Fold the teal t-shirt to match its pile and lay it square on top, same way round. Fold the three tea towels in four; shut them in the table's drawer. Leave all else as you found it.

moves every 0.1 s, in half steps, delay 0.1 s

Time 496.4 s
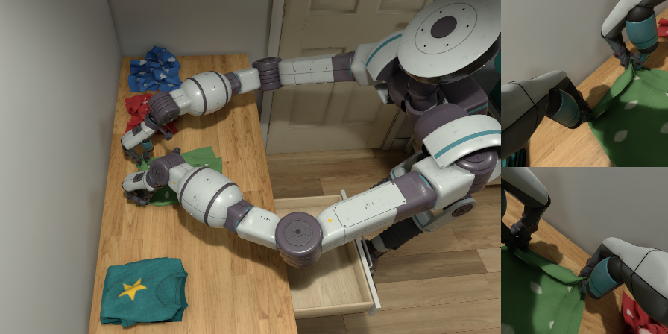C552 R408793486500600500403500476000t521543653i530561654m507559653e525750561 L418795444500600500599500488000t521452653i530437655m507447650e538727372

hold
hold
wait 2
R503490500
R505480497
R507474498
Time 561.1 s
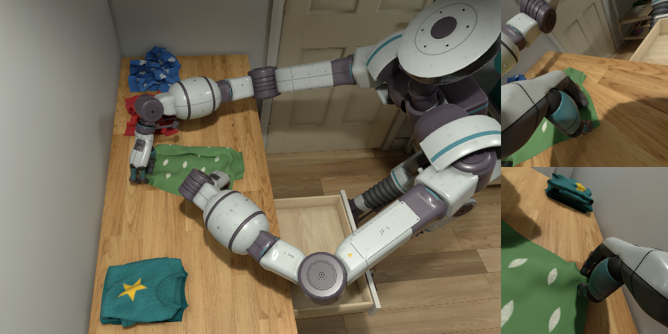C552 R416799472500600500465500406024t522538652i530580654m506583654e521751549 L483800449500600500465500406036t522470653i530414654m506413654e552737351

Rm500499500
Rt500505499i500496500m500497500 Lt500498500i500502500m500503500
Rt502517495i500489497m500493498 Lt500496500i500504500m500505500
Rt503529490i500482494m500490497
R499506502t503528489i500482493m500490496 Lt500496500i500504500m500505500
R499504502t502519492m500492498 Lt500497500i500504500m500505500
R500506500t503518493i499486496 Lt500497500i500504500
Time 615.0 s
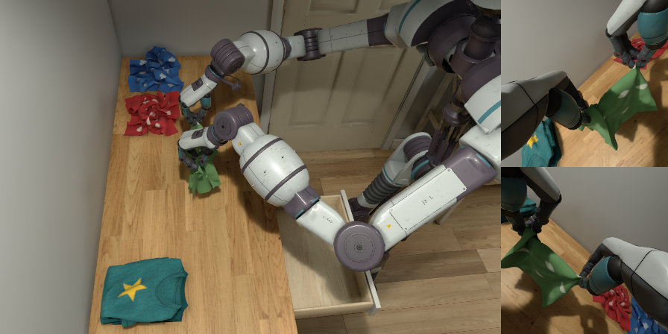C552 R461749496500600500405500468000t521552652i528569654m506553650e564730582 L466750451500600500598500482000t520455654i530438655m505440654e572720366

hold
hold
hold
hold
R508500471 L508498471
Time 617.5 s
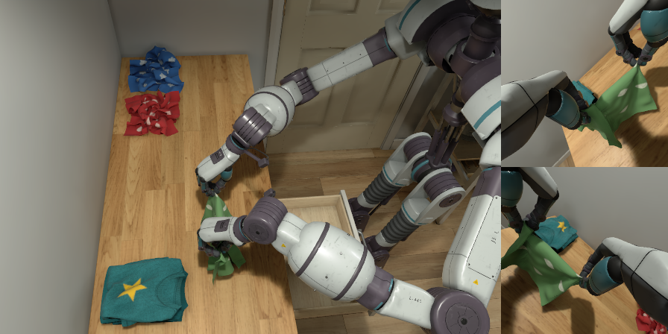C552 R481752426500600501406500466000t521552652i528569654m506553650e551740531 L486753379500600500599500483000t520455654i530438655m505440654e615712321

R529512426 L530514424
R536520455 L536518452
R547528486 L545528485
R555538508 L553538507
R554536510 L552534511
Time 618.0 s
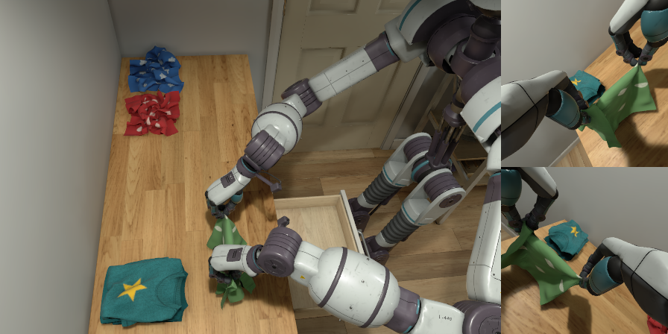C552 R490757409500600501406500466000t521552652i528569654m506553650e554743520 L496759362500600501599500483000t520455654i530438655m505440654e628709314

R552534509 L552534509e545492485
R552538506 L553540504
R550534505 L550534505
R546532504e522520518 L545530505
R542528505 L542528505
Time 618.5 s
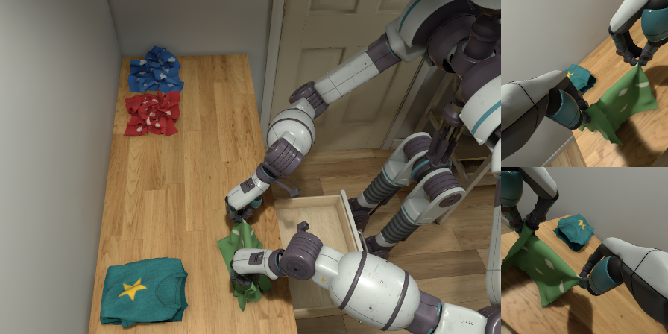C552 R504766411499600500406499466000t521552652i528569654m506553650e562751525 L509768364500600500599500483000t520455654i530438655m505440654e639709311

R542528505 L542528505
R543530507 L542530505
R543528504 L543530504
R543530504 L543528504
R543528504 L543528507
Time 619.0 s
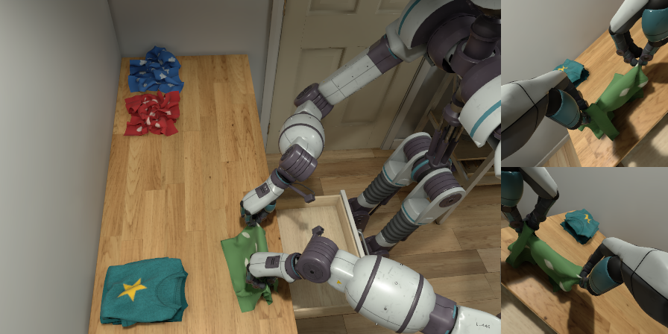C552 R515774413499600500406500466000t521552652i528569654m506553650e568756528 L520775366500600500599500483000t520455654i530438655m505440654e648708309

R549528506 L547528505
R553526507e525518517 L553526507
R559524506e525516517 L556524507
R556522507 L558524508
R556522507 L556524507
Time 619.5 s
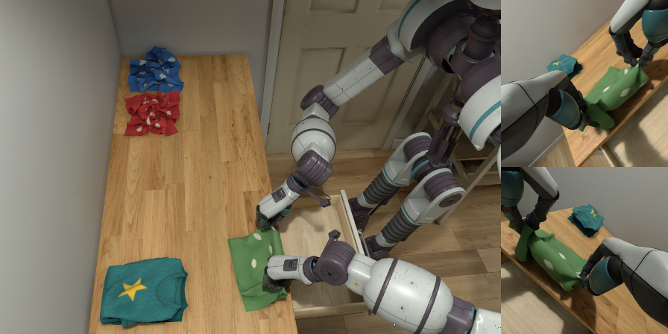C552 R526780414499600500406500466000t521552652i528569654m506553650e574760532 L531781367500600500599500484000t520455654i530438655m505440654e657705307

R553526507 L553524507
R535516505 L533514504
L513506500
hold
R498502499
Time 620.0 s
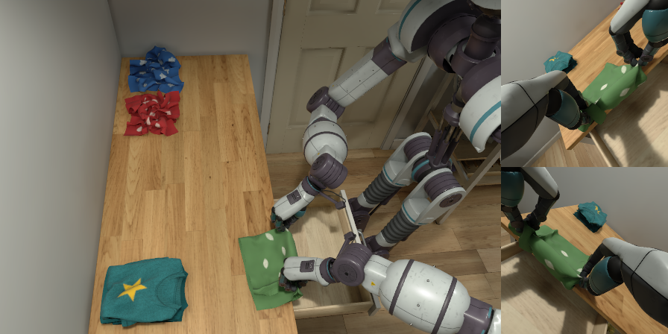C552 R538785416499600500406499466000t521552652i528569654m506553650e580764534 L543786369500600500599500484000t520455654i530438655m505440654e664701305

hold
hold
hold
R501498498
hold
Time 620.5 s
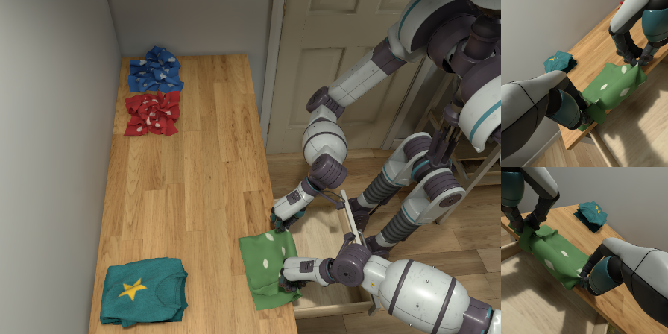C552 R538785415499600501406500466000t521552652i528569654m506553650e580764534 L543786369500600500599500483000t520455654i530438655m505440654e664701305

hold
hold
R516514503 L516512503
R532526505498500499500 L532524505
R542534508 L543534507
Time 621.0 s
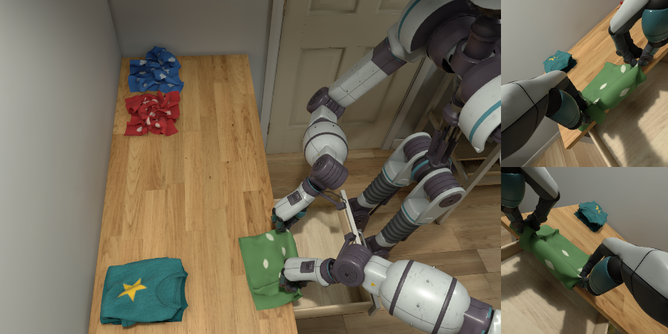C552 R538785415499600501406500466000t521552652i528569654m506553650e581764534 L544787369500600500599500483000t520455654i530438655m505440654e664701305

R541530507e523510519 L542530505
R541532507e522508518 L541532507
R541534507 L539532506
R539532506 L541532507
R542532505 L539532506
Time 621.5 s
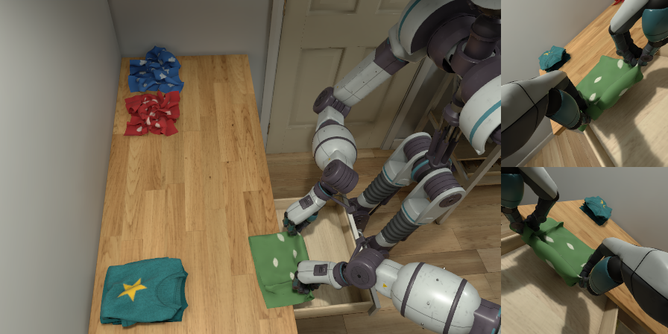C552 R550795417500600500406500467000t521552652i528569654m506553650e588767538 L555796370500600500599500484000t520455654i530438655m505440654e670700305

R536532506 L537534504
R535534505 L535534505
R530534504 L533534504
R532536502e518506512 L530534504
R532536505 L532534502
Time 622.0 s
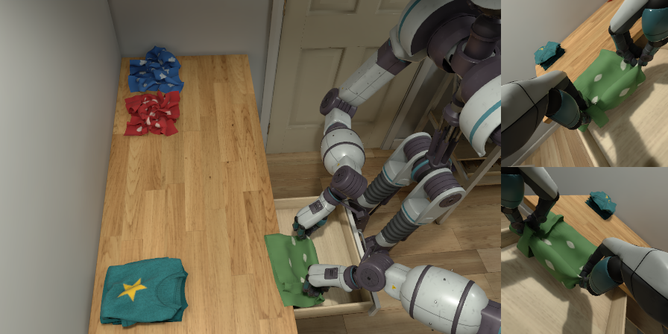C552 R559803418500600500406500466000t521552652i528569654m506553650e595770541 L564804372500600500599500484000t520455654i530438655m505440654e675700305

R533534504 L530534504
R533534504 L533534504e510504503
R533532504 L533534504e510504503
R535528505 L534530502e514500501
R537524504 L537526504e519500502
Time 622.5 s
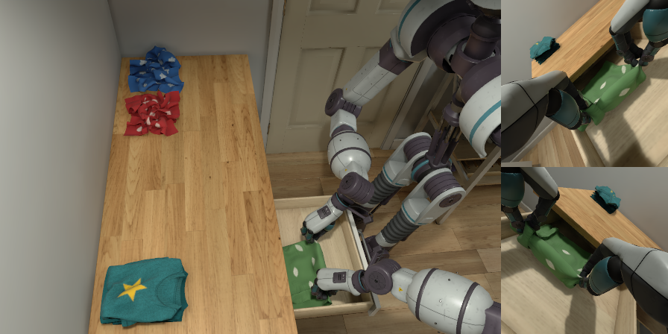C552 R567812419500600500406500467000t521552652i528569654m506553650e601772544 L573813373500600500599500484000t520455654i530438655m505440654e678701306

R542524505 L540522504e519498502
R543522504 L542522505e519498502
R543522504 L542522505e517496501
R540522504 L540522504
R540522504 L540522504
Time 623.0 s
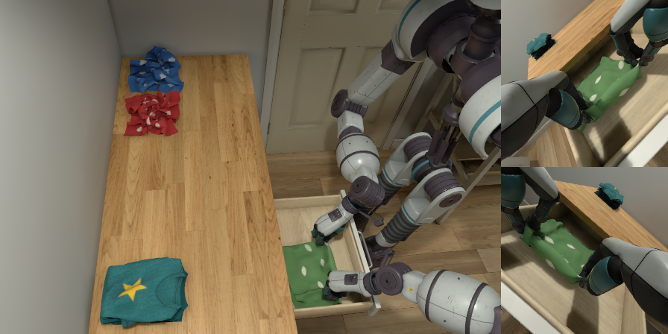C552 R578818421500600500406500467000t521552652i528569654m506553650e607774545 L583819374500600500599500484000t520455654i530438655m505440654e683701307

R540520504 L540520504
R527514504 L527514504
hold
hold
hold
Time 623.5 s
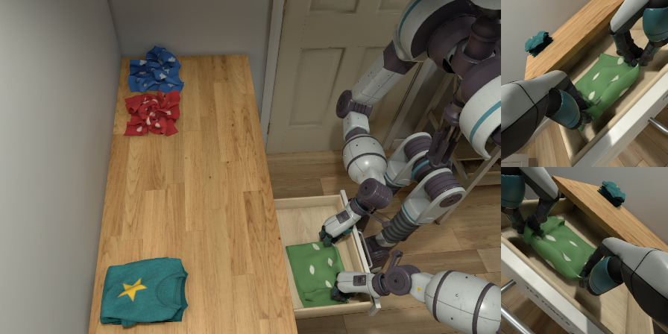C552 R584821421500600500406500467000t521552652i528569654m506553650e612775547 L590822375500600500599500484000t520455654i530438655m505440654e686701307

hold
hold
L500500497
hold
R497502500
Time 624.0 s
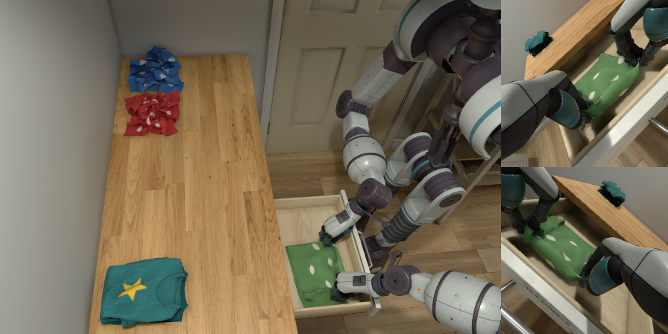C552 R584821421500600500406500466000t521552652i528569654m506553650e612775547 L589822374500600500599500484000t520455654i530438655m505440654e686701307

hold
L500500500499500502500
hold
R502500501t504528487i501480492m501498499 Lt505463484i498524489m502509495
R502498501t502514494i502490496m500507502 L500498500t503477491i499510495m501499498
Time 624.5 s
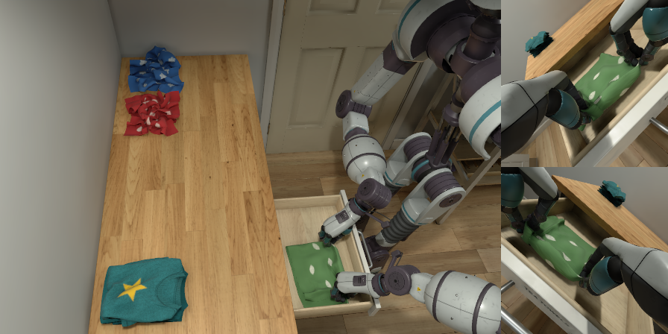C552 R584821421500600500406500466000t521552652i528569654m506553650e612775547 L589822374500600500599500484000t520455654i530438655m505440654e686701307

R504498501t500491500i502507500m499518503 Lt502500498i500488501m501483501
R504496501t499478502i502515501m499533507 L503496500t501514499i499484499m501478500
R504496501t499477502i500517501m499526504 L503496500t501518500i500479500m501480500
R503496500t500485501i500512501 L502494501t500516501i500484499m500488500
R504496501t500496500i500504500 L502496501t500506501i500492500m500495501
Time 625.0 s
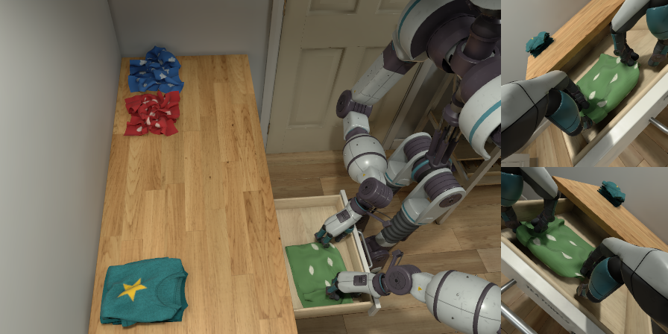C552 R584820422500600500406500467027t521535653i530582654m506582656e613775547 L590821374500600500599500484023t522464653i530422655m506419654e686700307

R504496501m500501499e493498502 L502496501t500501501i500499500
R504496501t500501500i500499500e493498502 L503496500t500499500
R503496500
R503494500 L503494500
R501484498 L500484500
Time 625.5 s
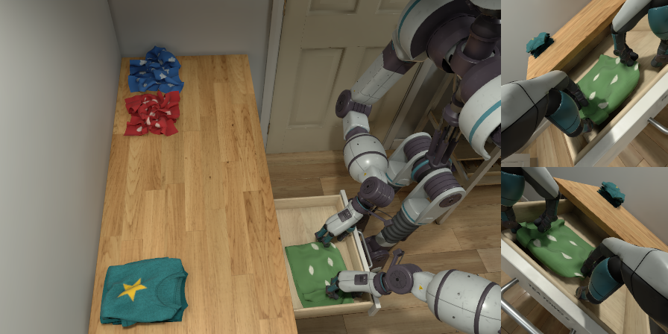C552 R586819422500600500406500466034t521531653i530585655m505585654e612775547 L590820375500600500599500484035t522469653i530415655m506414655e686699307

R500474500 L500474500
R498470499 L497470500
R497470500 L499470502
R497470500 L498470499
R497466500 L497466500
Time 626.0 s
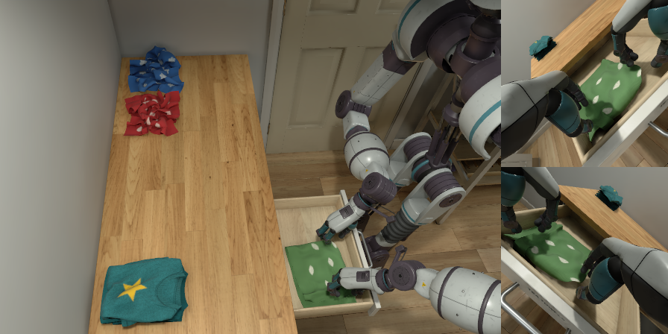C552 R585813422500600500406500466034t521531653i530585655m505585654e612775546 L590814374500600500599500484034t522469653i530415655m506414655e686694305

R491454498e483496492 L494454501
R486442499e476494488 L490442500
R483434499e476496486 L489434501
R486436502e480498484 L487436503
R484434500e479498481 L489436501
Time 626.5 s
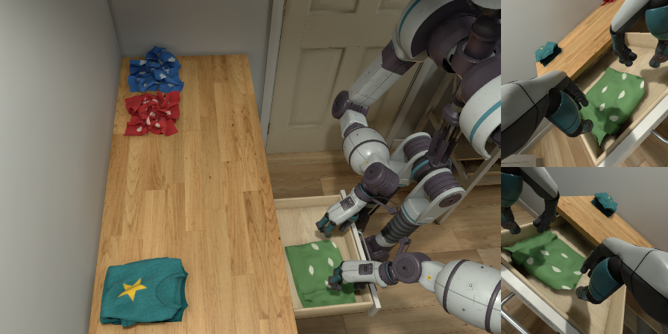C552 R583800422500600500406500466034t521531653i530585655m505585654e608774544 L588800375499600500599500484034t522469653i530415655m506414655e684684302

R486440499500500500500e479498481 L489442501
R493466499 L494466501
hold
hold
hold
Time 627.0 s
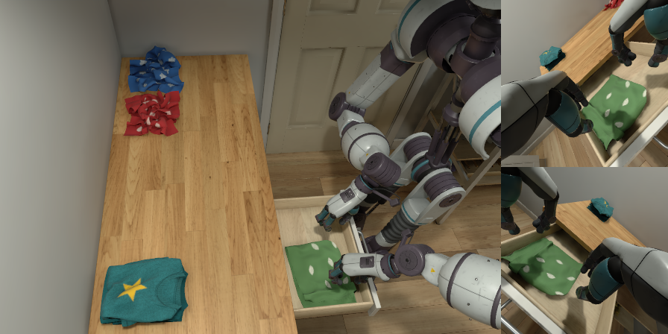C552 R581790422500600500406500466034t521531653i530585655m505585654e604774541 L586791375500600500599500484034t522469653i530415655m506414655e682676301

hold
B501497499
B503492498
B505487496
B506482494
B507477493
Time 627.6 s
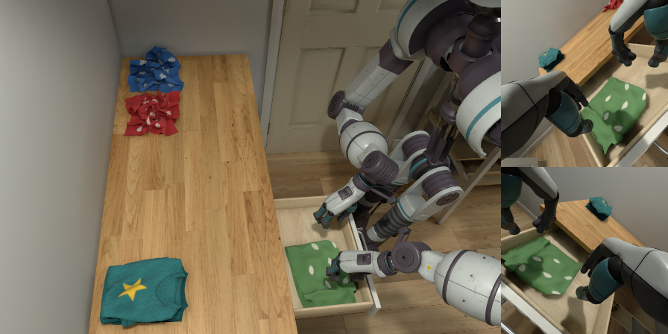C552 R578790425500600500406500467034t521531653i530585655m505585654e603774543 L584791378499600500599501483034t522469653i530415655m506414655e680676303

B509473492
B510470491
B511466489
B512464488
B513462488
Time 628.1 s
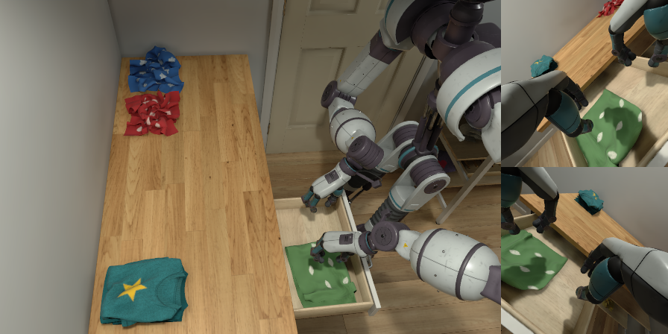C552 R570790439500600500405500470034t521531653i530585655m505585654e598774557 L574791392499600500598501480034t522469653i530415655m506414655e668676315

B513461488
B513460488
B513460488
B513461488
B512462488
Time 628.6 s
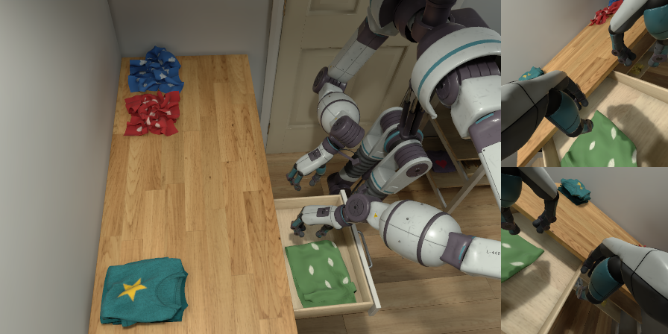C552 R558790464500600500403500474034t521531653i530585655m505585654e592774578 L559791416500600500597500476034t522469653i530415655m506414655e651676333

B512464488
B511467490
B510470491
B509474492
B507478493
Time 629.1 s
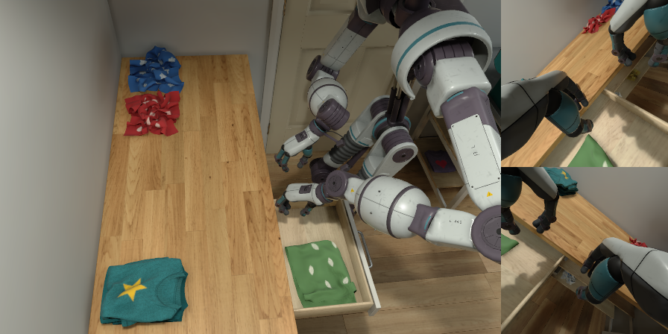C552 R548790483500600499402500478034t521531653i530585655m505585654e587774597 L548791436500600500596500472034t522469653i530415655m506414655e636676349

B506483495
B504488496
B502493498
hold
hold
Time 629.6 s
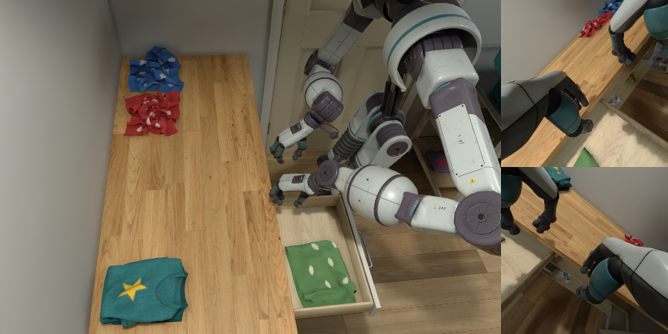C552 R545790491500600499402500479034t521531653i530585655m505585654e585774605 L544791444500600500596500471034t522469653i530415655m506414655e630676357

hold
hold
hold
R465488518500496500500 L481488518500504500500
R431474534500490500500 L461478533500508500500
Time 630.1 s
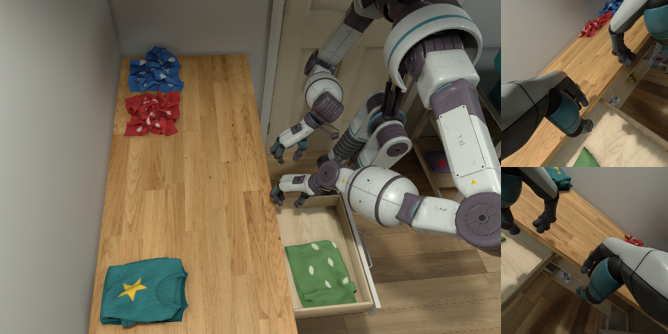C552 R545790491500600500402500479034t521531653i530585655m505585654e585774605 L544791443500600500596500470034t522469653i530415655m506414655e630676357

R408466544500488500500e441466550 L448472543500512500500
R408466544500486500500e441464550 L446474544500512500500
R408466544500488500500e444462550 L448472543500512500500
R412468545500488500500e450462550 L449472541500510500500
R412466542500488500500e451460548 L449470541500510500500
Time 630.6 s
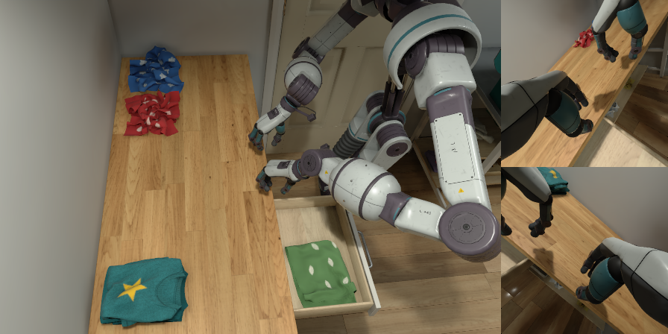C552 R525782501500600500405500470034t521531653i530585655m505585654e572766616 L532785453500600500593500462034t522469653i530415655m506414655e626689360

R411468544498488499500e455458546 L451474542500512500500
R411466544498488499500e456456545 L449472541500512500500
R411466544500488500500e458456543 L447472540500510500500
R411468544499488502500 L447472540500510500500
R411466544499488502500 L449474541500512500500
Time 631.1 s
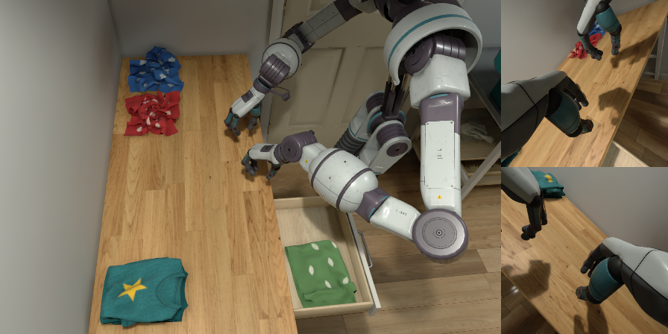C552 R500773513500600500409500458034t521531653i530585655m505585654e560755627 L518777464500600500588500452034t522469653i530415655m506414655e616704364

R412468542500486500500 L449474541500512500500
R411466541500486500500 L448472543500512500500
R409472530500484500500 L437472549500512500500
R407476520499482502500 L425474558500514500500
R406480512497480500500 L417474564502516501500
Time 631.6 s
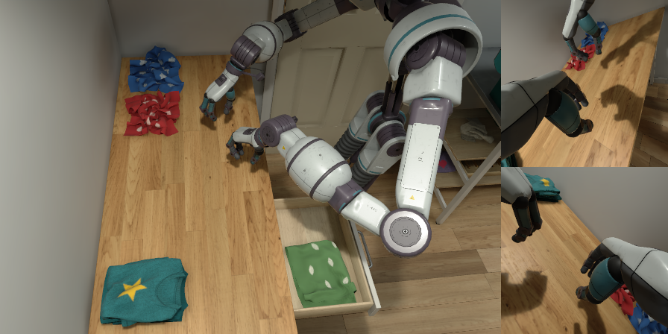C552 R477765522500600501415501447034t521531653i530585655m505585654e550744634 L504770476500600500582500443034t522469653i530415655m506414655e601715372

R403478512498478499500 L415474565502516501500
R404478510500478500500 L417472564500516500500e402524558
R406478512499478502500 L417474564500516500500e403516560
R408480513499480502500 L417474564502516501500
R405478513499480502500 L417474564502516501500
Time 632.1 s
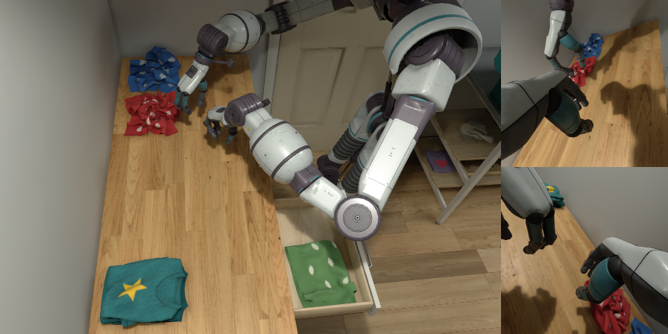C552 R456760524501600501426501433034t521531653i530585655m505585654e538734632 L484764491501600500574499433034t522469653i530415655m506414655e576724387

R406478509499478502500 L417474564500516503500
R404478510499478502500 L419474563499516502500
R406478512499478502500 L419474563500516500500
R406478512500480500500 L417472564502516501500
R406478512500480500500 L417474564502516501500
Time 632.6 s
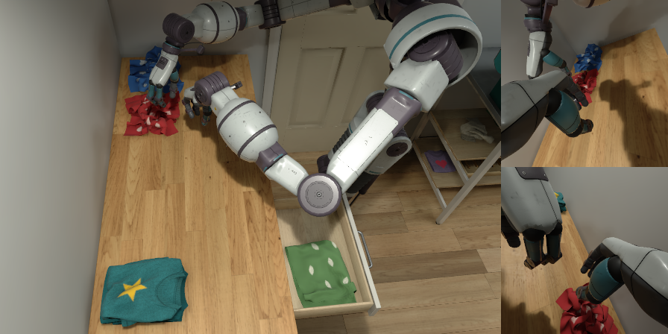C552 R429754527500600500442500419034t521531653i530585655m505585654e526724624 L461757509501600500562499422034t522469653i530415655m506414655e554724405

R406478512499478502500 L417474564500516503500
R406478512499478502500 L417474564500514503500
R406478512500480503500 L419474566500514503500
R410478510502480501500 L423474561500514500500
R414480511502482501500 L426476556500514500500
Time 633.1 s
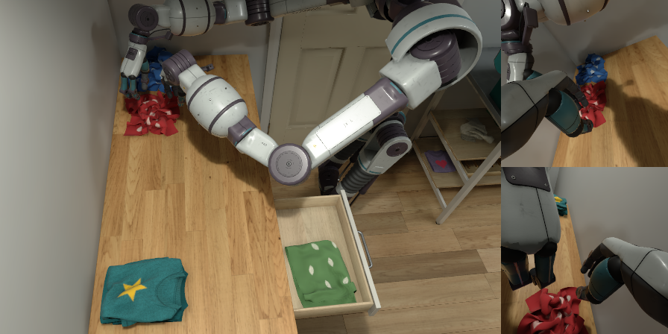C552 R405748530501600499458500409034t521531653i530585655m505585654e513711608 L440750526500600500551500414034t522469653i530415655m506414655e534719425

R441484506502488501500 L449482538500510503500
R475494503 L478492518
hold
R503498500500500503500
hold
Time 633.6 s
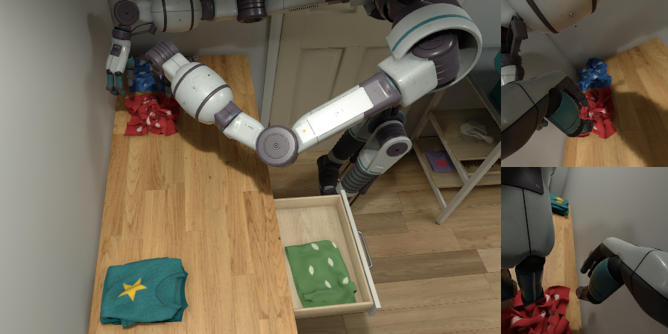C552 R395746531501600500465500406034t521531653i530585655m505585654e505699594 L432748533500600500545500411034t522469653i530415655m506414655e526715438

L500500500500500500500
hold
hold
hold
L500498500
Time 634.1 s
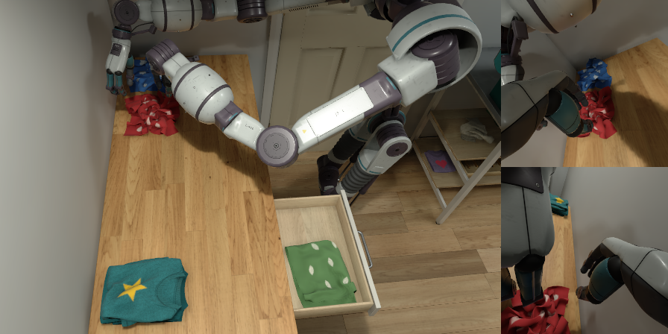C552 R395746531500600500465500406034t521531653i530585655m505585654e505699594 L432747533500600500545500411034t522469653i530415655m506414655e526715437

hold
hold
R498500499
hold
R500504500 L500504500
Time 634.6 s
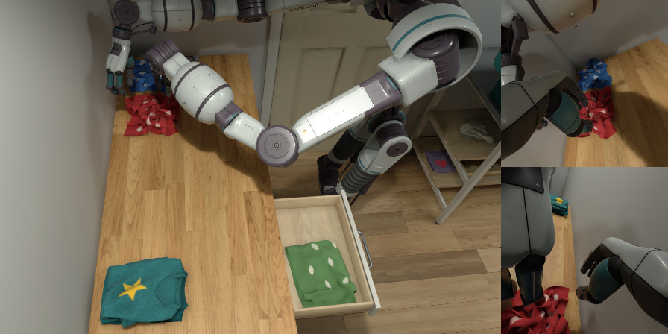C552 R395746531500600500465500406034t521531653i530585655m505585654e505699594 L432747533500600500545500411034t522469653i530415655m506414655e526714437

R503524500501500498500e496526502 L503522500500500497500e497524500
R506548499501500496500e492560507 L503544500501500496500e496554502
R504570498e490594512 L504566501e492584501
R497566500500500497500e489602517 L500562500e491588498
R496552502e489592514 L497552500500500500500e488580498
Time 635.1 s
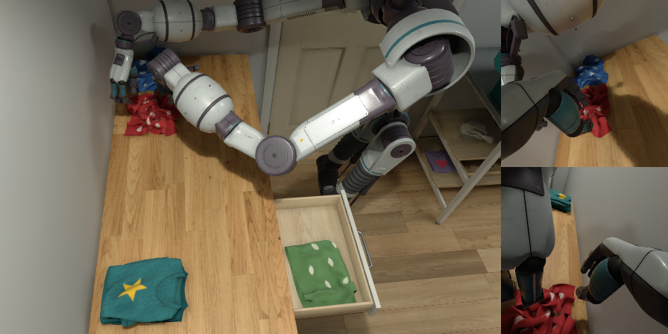C552 R396758531503600500465501406034t521531653i530585655m505585654e505710595 L433758533502600500545499411034t522469653i530415655m506414655e526724438

R502542501e490582512 L500544500e487572500
R503536500e490578512 L503540500e487568500
R500534500e490572510 L500534500499500502500e487566500
R498538499e492572507 L500538500499500502500e490564500
R497538497e491568505 L499538502e490564500
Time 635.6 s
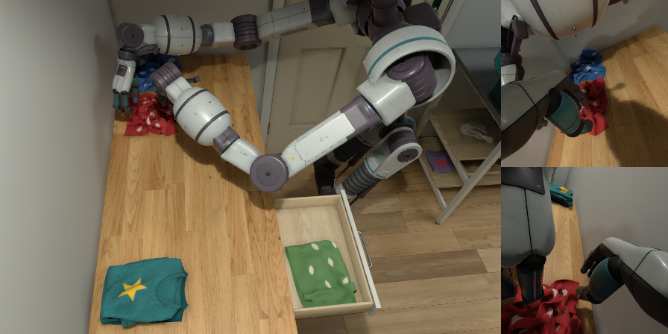C552 R396768531502600500465501406034t521531653i530585655m505585654e502731598 L433769532502600500545499411034t522469653i530415655m506414655e523744437

R496532499500500503500e492566504 L496534499e489560501
R499532502e493562505 L497534500e490558502
R500530500e493560502 L499534502499500502500e493556502
R500532500e493556499 L499532502e493556502
R498532499e494556498 L500532500e493556502
